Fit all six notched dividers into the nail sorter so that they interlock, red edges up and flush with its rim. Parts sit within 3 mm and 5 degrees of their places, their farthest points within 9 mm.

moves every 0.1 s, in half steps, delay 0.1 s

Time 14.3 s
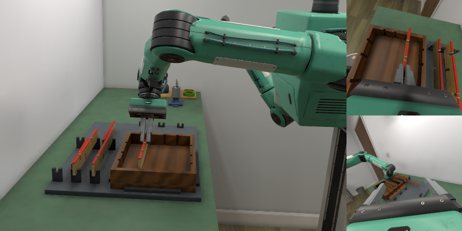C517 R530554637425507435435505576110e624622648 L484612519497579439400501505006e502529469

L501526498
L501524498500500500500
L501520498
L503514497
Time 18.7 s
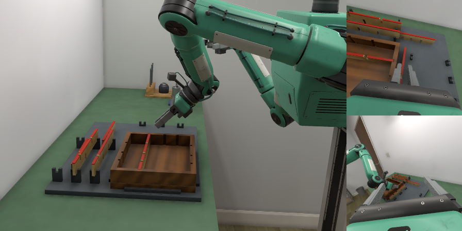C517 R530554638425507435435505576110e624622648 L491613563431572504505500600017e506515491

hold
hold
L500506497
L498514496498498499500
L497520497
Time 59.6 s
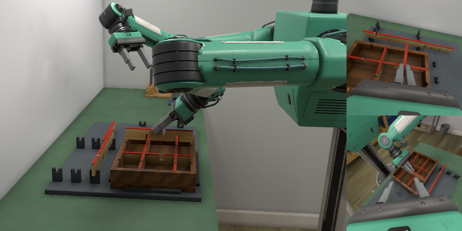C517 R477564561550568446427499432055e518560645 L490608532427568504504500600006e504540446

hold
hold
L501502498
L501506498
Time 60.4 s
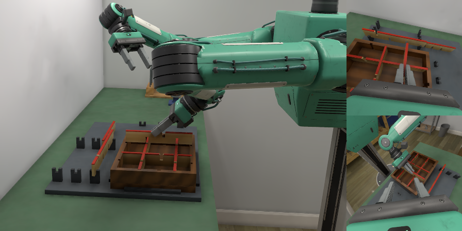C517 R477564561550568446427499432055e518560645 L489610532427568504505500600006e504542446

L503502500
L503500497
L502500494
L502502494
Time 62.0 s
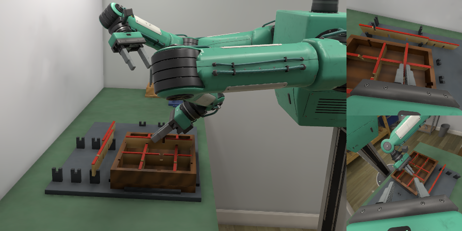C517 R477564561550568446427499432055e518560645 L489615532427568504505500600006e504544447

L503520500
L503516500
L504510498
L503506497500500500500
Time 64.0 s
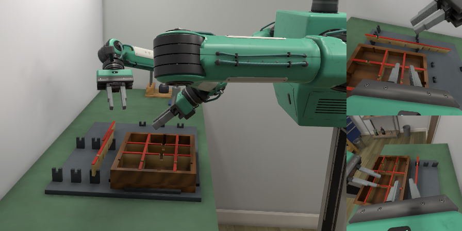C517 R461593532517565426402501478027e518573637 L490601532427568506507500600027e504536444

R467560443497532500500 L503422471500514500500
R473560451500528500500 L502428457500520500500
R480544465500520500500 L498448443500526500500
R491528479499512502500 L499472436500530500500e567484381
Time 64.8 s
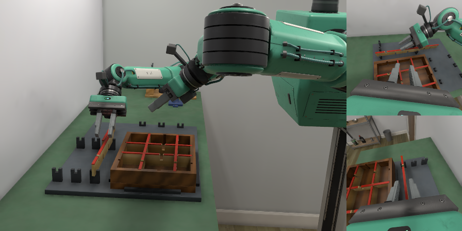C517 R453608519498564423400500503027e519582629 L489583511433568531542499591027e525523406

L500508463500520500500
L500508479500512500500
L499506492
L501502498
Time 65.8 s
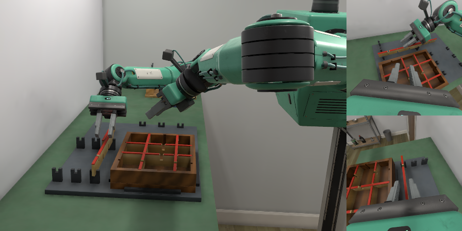C517 R453608519498564423400500503027e519582629 L489585503438568540553499585027e539526393

hold
hold
R503506500
R503516497501502498500
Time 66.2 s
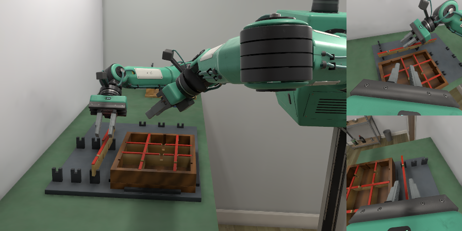C517 R453608519498564423400500503027e519582629 L489585504438568540553499585027e538526393

R502528494
R502532494
R504530495
R503520497
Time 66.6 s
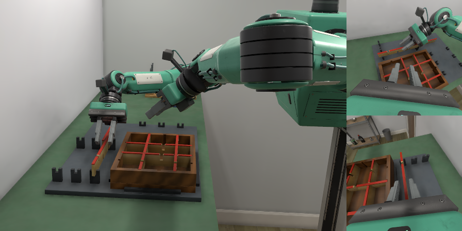C517 R453614518498564423400501504027e519584628 L489585504438568540553499585027e538526393

R503510497
hold
hold
hold
R502498501500500500473
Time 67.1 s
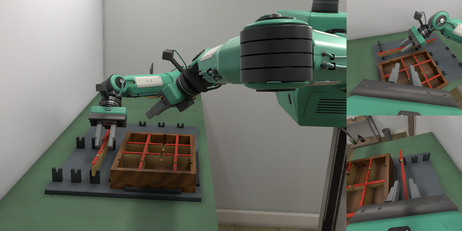C517 R453616517498564423400501504027e520586627 L489585504438568540553499585027e538526393

hold
hold
hold
R503498503
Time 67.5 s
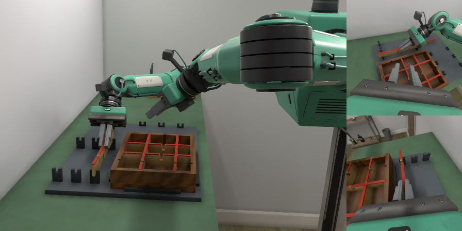C517 R453616517498564423400501504006e520586627 L489585504438568540553499585027e538526393

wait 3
R502488501
R504474501
R516452500
R531442500
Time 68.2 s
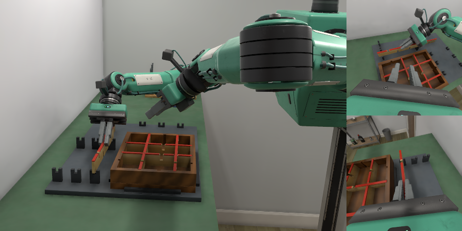C517 R454613517498564423400501504006e519585627 L489585504438568540553499585027e538526393

R555450500
R579468499
R593482498499500502500
R599490497
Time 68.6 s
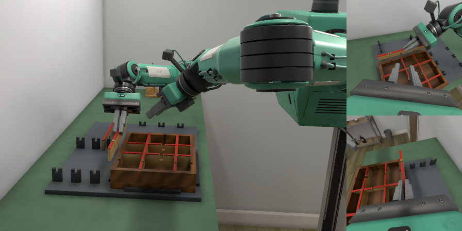C517 R466604517497564423400501504006e521582634 L489585504438568540553499585027e538526393

R599498497
R595502496500498500500
R588506498
R575506498
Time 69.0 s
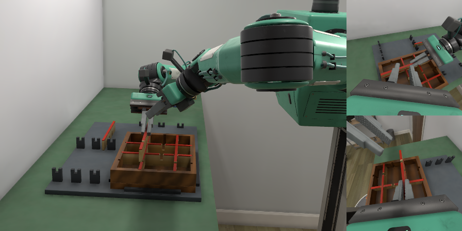C517 R487604516497564423400500504006e526584642 L489585504438568540553499585027e538526393

R554510498
R531512500
R516508500
hold
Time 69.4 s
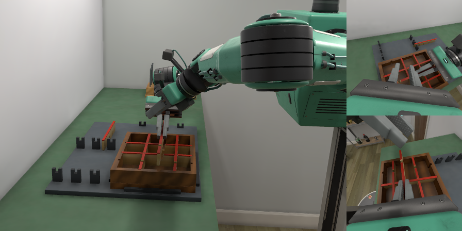C517 R496607516497564423400500504006e529586645 L489585504438568540553499585027e538526393

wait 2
R502500501
R504504501
R504506501
R503506500
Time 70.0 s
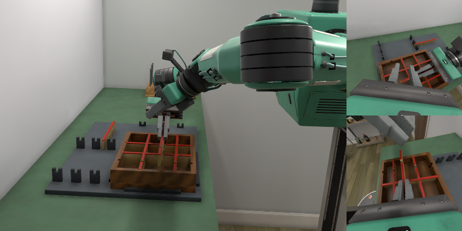C517 R497608516497564423400500504006e530587645 L489585504438568540553499585027e538526393

R500506500
R499504502
R502502501
R504500501
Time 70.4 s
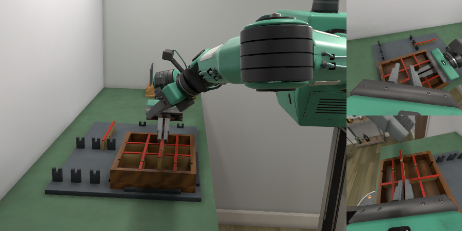C517 R497609516497564423400500504006e530588645 L489585504438568540553499585027e538526393

R506500502
R506500502
R503500500
R501502498
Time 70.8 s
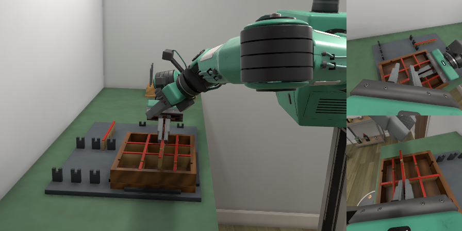C517 R497609516497564423400500503006e531588645 L489585504438568540553499585027e538526393

hold
R502502501
hold
hold
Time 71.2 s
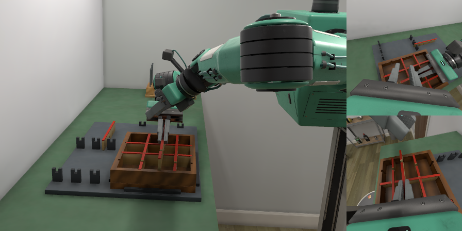C517 R497610516497564423400500503006e531588645 L489585504438568540553499585027e538526393

hold
R502508501
R502518501
R502526501
R503526503
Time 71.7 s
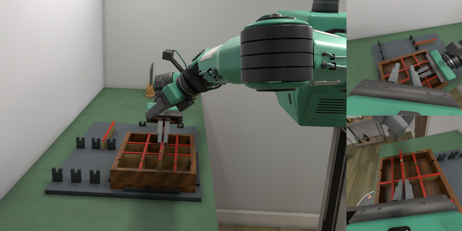C517 R497612516497564423400500504006e531589645 L489585504438568540553499585027e538526393

R503524503
R502522501
R502518501
R502510501
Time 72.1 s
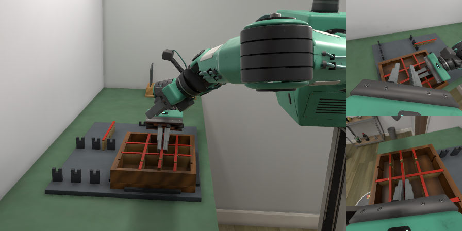C517 R497617516497564423400500503006e533591645 L489585504438568540553499585027e538526393

R502504501
hold
hold
R502502501500500500515
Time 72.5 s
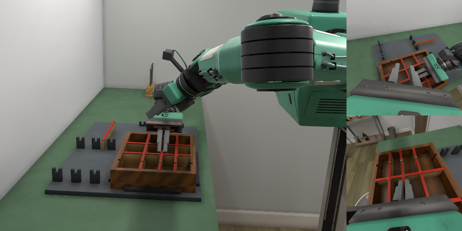C517 R497618516497564423400500504006e533592645 L489585504438568540553499585027e538526393

R502500501
R503496500 L504498501
R503490500
R504482501
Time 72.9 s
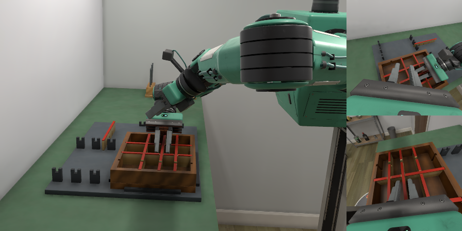C517 R497618516497564423400500504021e533592645 L489585504438568540553499585027e538526393

R503472503
R503456505
R505440510 L500498503500502500500
R509430523 L497500510498506499500
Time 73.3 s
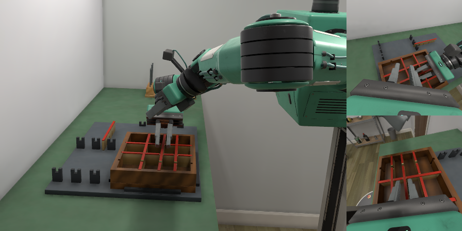C517 R497611517497564423400500504021e532590645 L489585504438568540553499585027e538526393

R515432539 L491506523498510499500e480492520
R525444558 L480514546498518499500e465490536
R530460573 L467520567497526497500e449490551
R534478584 L458524580495532496500e441486560
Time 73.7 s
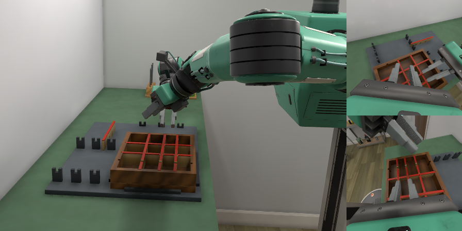C517 R501599526497564423400500504021e533583652 L485588510443569545561499579027e535525396

R539490590 L456526586495534496500e437484575
R540498592500500500500 L455528588495536496500e439478582
R540500589 L456526586496536499500e442470590
R537506581 L456528583496536499500
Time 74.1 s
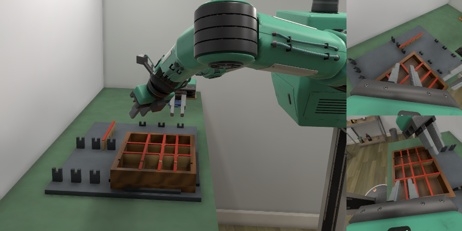C517 R508597545496564423400499504021e547578669 L476594529458572555579499561027e522521411

R530508570 L456528583494536498500
R521512546 L453526583494536498500e453504596
R514512527 L453526583496536499500e455566572
R505508510 L457530579496536499500e458602562
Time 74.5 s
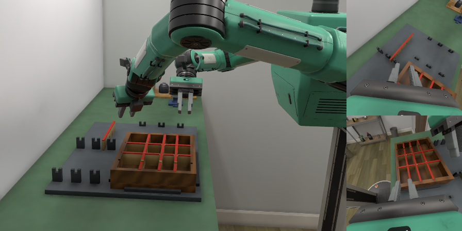C517 R514599558497564423400500504021e561572680 L466600547475575561592500538027e511516433

R501502498 L457532576496536499500
L460532576496536499500
L461534574494534500500
L465538570494532500500
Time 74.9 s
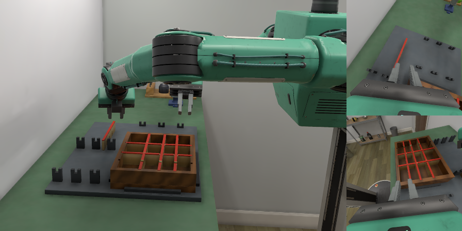C517 R514600559497564423400500504021e563571681 L456607564492577563599500513027e504537448

L468540559496528502500
L479534537497518500500
L491526516499508502500
L500512503
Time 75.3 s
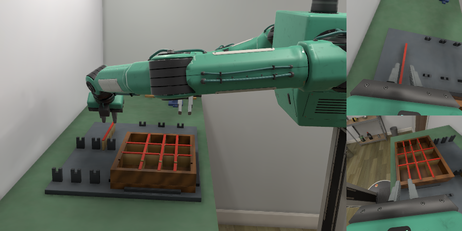C517 R514600559497564423400500504021e563571681 L450615576503579562600499495027e502550467

L500502497
L501498498500500500500
hold
hold
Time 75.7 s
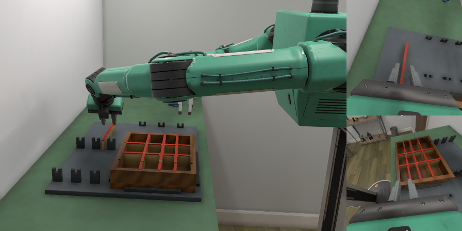C517 R514600559497564423400500504021e563572681 L450617576503579561600500495027e502552468

L503496497
hold
R503498497 L501496496
R502500494 L502496494
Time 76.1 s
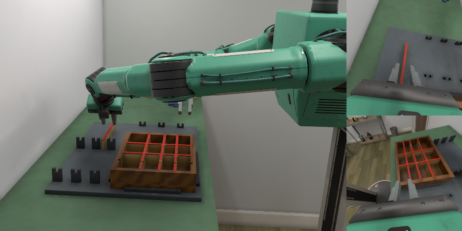C517 R514600559497564423400500504021e563572681 L450616576503579561600500495027e502552468

L502496494
hold
hold
hold
L503504500
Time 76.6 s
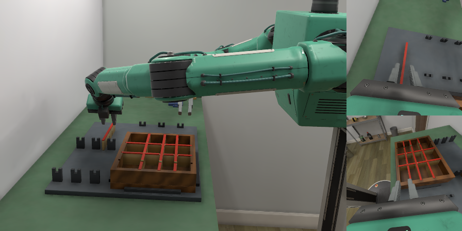C517 R514600558497564423400500504021e563572681 L450616575503579561600500495027e502551468

L503514503
L503526505
L504530508
L504528508
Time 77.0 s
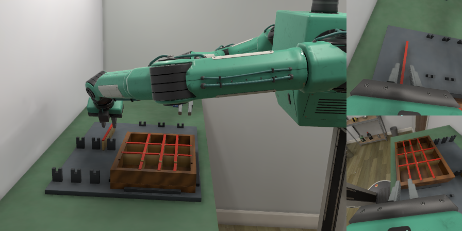C517 R514600558497564423400500504021e563572681 L450620576503579561600500495027e502554469

L503520505502500501500
hold
hold
hold
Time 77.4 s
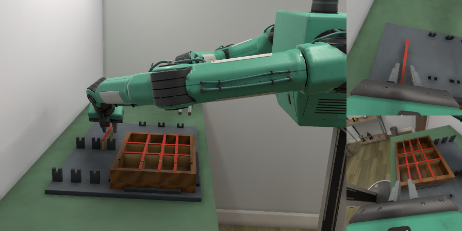C517 R514600558497564423400500504021e563572681 L450624578503578562600500495027e503557471

L501498498500500500473
hold
hold
hold
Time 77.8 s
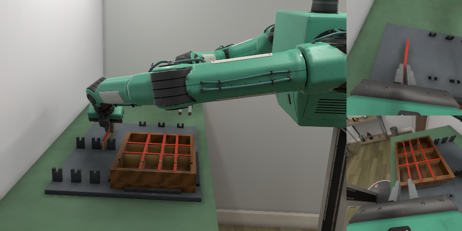C517 R514600558497564423400500504021e563572681 L450624578503579562600500495006e503557471

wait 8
L504486498
L504468498
L503444497
L504430495500498500500
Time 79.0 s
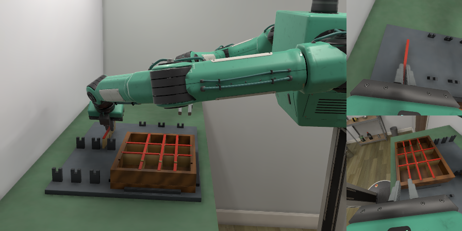C517 R514600558497564423400500504021e563572681 L450621578503578562600500495006e502555470

L509422486500492500500
L518426473500486500500
L523446457500476500500e501434440
L528468445500468500500
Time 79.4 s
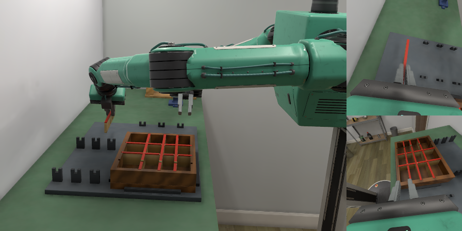C517 R514600559497564423400500504021e563572681 L451607575499579562600500501006e501544464

L532484438500464500500
L534494435501464498500
L534498435501462498500
L534498435500462500500
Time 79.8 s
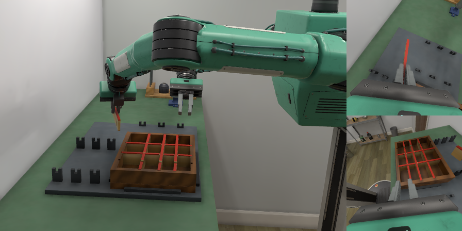C517 R514600558497564423400500504021e563572681 L457603563484579560597500525006e504528450

L534498435498462499500
L537498434500462497500e520458467
L536500433500462497500e517498446
L534500429501460498500e516516440
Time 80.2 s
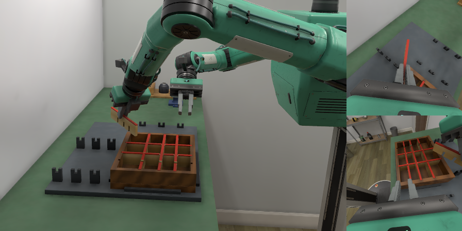C517 R514600559497564423400500504021e563572681 L464602549469579553586500551006e509512443

L534498432500460500500e515518445
L534498435500460500500e515522448
L534498435500462500500e516520453
L536500433500462500500e516518456
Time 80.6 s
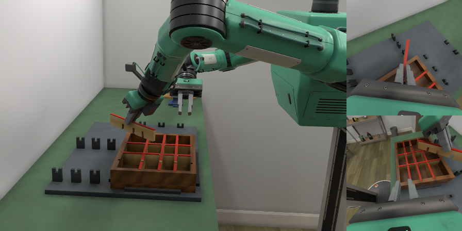C517 R514600558497564423400500504021e563572681 L471602535455579542568500573006e512516430

L535500430500462500500e517514462
L537500432500462500500e517512462
L537500432500462500500e516512469
L536500433500462500500e515510473
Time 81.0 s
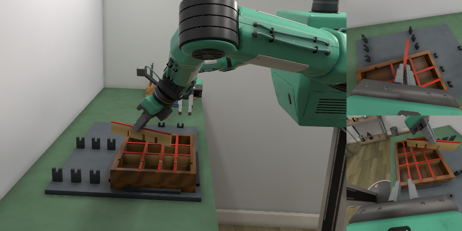C517 R514600558497564423400500504021e563572681 L479603519445579526542500591006e517520419

L534504437500464500500e512512476
L533508439498466499500e511512478
L532512443498470499500e510514479
L528516451500472500500e507518482
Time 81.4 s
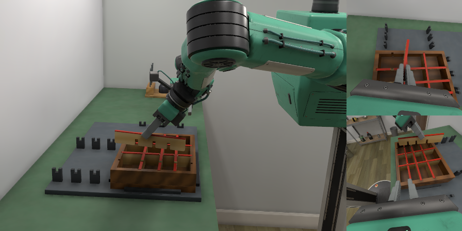C517 R514600558497564423400500504021e563572681 L485603507440579512520500598006e519521415

L520518464500480500500e502518494
L512520479500488500500
L508514491
hold
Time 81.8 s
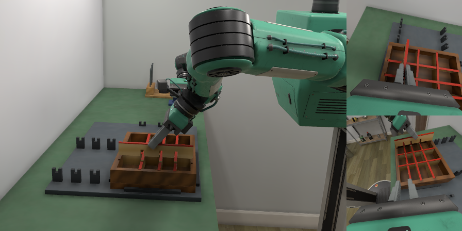C517 R514600558497564423400500504021e563572681 L489607499439579503505500600006e520525413

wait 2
L501498498
hold
L500500500
L500500500
hold
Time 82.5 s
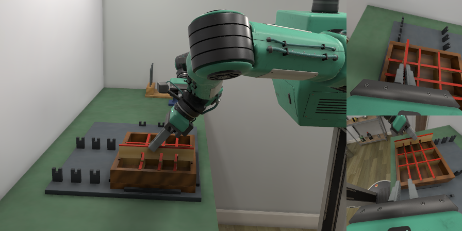C517 R514600558497564423400500504021e563572681 L489608499439579503505500600006e520526413

hold
L501500498
L500504497
L500506497
L501506498
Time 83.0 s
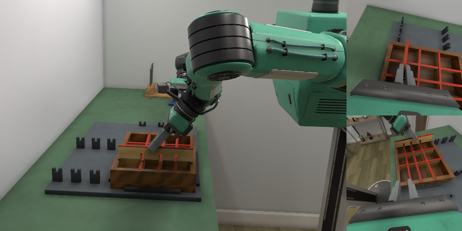C517 R514600558497564423400500504021e563572681 L489609499439579503505500600006e520526412

L501506498
L501504498
L501502498
L503500500
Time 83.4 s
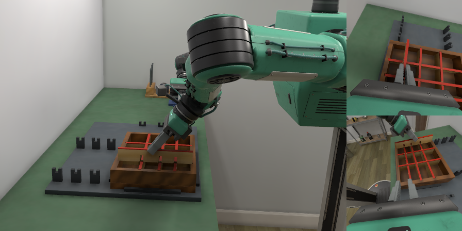C517 R514600558497564423400500504021e563572681 L489610499439579503505500600006e520527412

L503500503
L503502503
hold
L500500497
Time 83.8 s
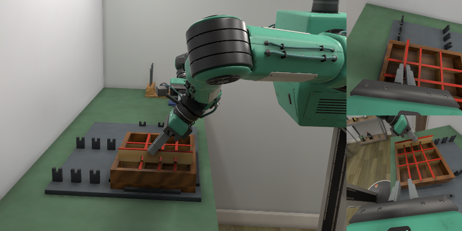C517 R514600558497564423400500504021e563572681 L489611499439579503505500600006e520528413

L500500497
L503502497
hold
hold
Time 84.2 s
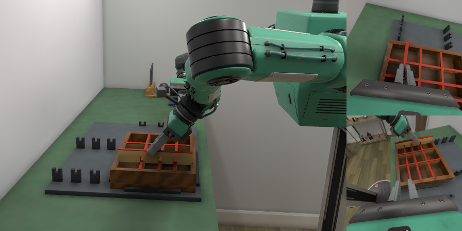C517 R514600558497564423400500504021e563572681 L489611499439579503505500600006e520528413

hold
L501508498
L501518498
L501526498e492510509
L500526500500500500500e492512509
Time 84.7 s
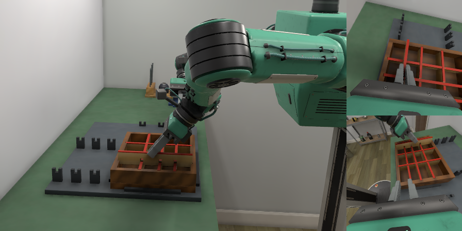C517 R514600558497564423400500504021e563572681 L489613499439580503505500600006e519530413

L501524498
L501520498
L501516498
L501510498
